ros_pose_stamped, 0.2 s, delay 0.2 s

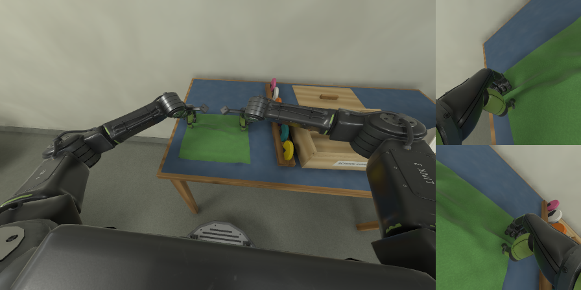R 573 -55 14, 0 0 -100, 100 5 0, 24, tips 16 32 122, 21 69 124, 4 72 124, -12 71 121, -28 73 109. L 566 183 14, 1 -2 -100, -100 -4 0, 25, tips 16 -32 122, 21 -71 124, 4 -72 124, -13 -72 122, -28 -74 110. Base. Camera 95 9 513, 59 6 -81, 11 -99 0
right_pose: {position: {x: 0.5725, y: -0.0550, z: 0.0141}, orientation: {x: 0.691, y: 0.723, z: 0.000, w: 0.002}}
right_gripper: {position: 0.0236}
right_thumb: {thumb_x: 0.0161, thumb_y: 0.0319, thumb_z: 0.1219}
right_index: {index_x: 0.0210, index_y: 0.0694, index_z: 0.1244}
right_middle: {middle_x: 0.0040, middle_y: 0.0718, middle_z: 0.1242}
right_ring: {ring_x: -0.0125, ring_y: 0.0711, ring_z: 0.1214}
right_little: {little_x: -0.0276, little_y: 0.0731, little_z: 0.1094}
left_pose: {position: {x: 0.5656, y: 0.1828, z: 0.0136}, orientation: {x: 0.720, y: -0.693, z: 0.010, w: 0.006}}
left_gripper: {position: 0.0248}
left_thumb: {thumb_x: 0.0162, thumb_y: -0.0316, thumb_z: 0.1219}
left_index: {index_x: 0.0211, index_y: -0.0705, index_z: 0.1241}
left_middle: {middle_x: 0.0040, middle_y: -0.0722, middle_z: 0.1236}
left_ring: {ring_x: -0.0128, ring_y: -0.0719, ring_z: 0.1215}
left_little: {little_x: -0.0279, little_y: -0.0738, little_z: 0.1096}
base: {forward: 0.0000, left: 0.0000, turn_left: 0.000}

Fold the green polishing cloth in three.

right_pose: {position: {x: 0.5700, y: -0.0550, z: 0.0084}, orientation: {x: 0.691, y: 0.723, z: -0.004, w: -0.001}}
right_gripper: {position: 0.0105}
right_thumb: {thumb_x: 0.0166, thumb_y: 0.0374, thumb_z: 0.1217}
right_index: {index_x: 0.0210, index_y: 0.0612, index_z: 0.1237}
right_middle: {middle_x: 0.0040, middle_y: 0.0652, middle_z: 0.1245}
right_ring: {ring_x: -0.0125, ring_y: 0.0631, ring_z: 0.1215}
right_little: {little_x: -0.0277, little_y: 0.0651, little_z: 0.1094}
left_pose: {position: {x: 0.5635, y: 0.1827, z: 0.0082}, orientation: {x: 0.721, y: -0.693, z: 0.006, w: 0.008}}
left_gripper: {position: 0.0088}
left_thumb: {thumb_x: 0.0165, thumb_y: -0.0397, thumb_z: 0.1205}
left_index: {index_x: 0.0211, index_y: -0.0622, index_z: 0.1229}
left_middle: {middle_x: 0.0040, middle_y: -0.0655, middle_z: 0.1235}
left_ring: {ring_x: -0.0128, ring_y: -0.0646, ring_z: 0.1215}
left_little: {little_x: -0.0279, little_y: -0.0665, little_z: 0.1096}
